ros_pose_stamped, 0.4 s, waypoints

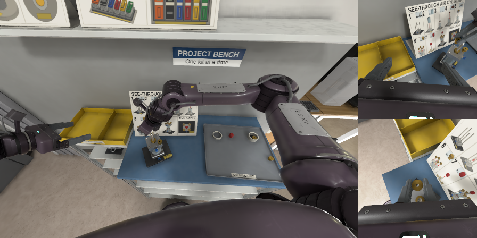R 491 91 240, 32 49 -81, 84 -55 0, 23. L 477 332 309, 61 -54 -57, -67 -75 0, 110. Base. Camera 131 -12 703, 64 -12 -76, -19 -98 0
right_pose: {position: {x: 0.4913, y: 0.0914, z: 0.2403}, orientation: {x: -0.838, y: -0.453, z: -0.268, w: 0.145}}
right_gripper: {position: 0.0229}
left_pose: {position: {x: 0.4768, y: 0.3317, z: 0.3090}, orientation: {x: 0.829, y: -0.316, z: 0.431, w: 0.164}}
left_gripper: {position: 0.1100}
base: {forward: 0.0000, left: 0.0000, turn_left: 0.000}

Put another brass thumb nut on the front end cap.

right_pose: {position: {x: 0.4913, y: 0.0909, z: 0.1939}, orientation: {x: -0.838, y: -0.453, z: -0.269, w: 0.146}}
right_gripper: {position: 0.0000}
left_pose: {position: {x: 0.4768, y: 0.3315, z: 0.3091}, orientation: {x: 0.829, y: -0.316, z: 0.431, w: 0.164}}
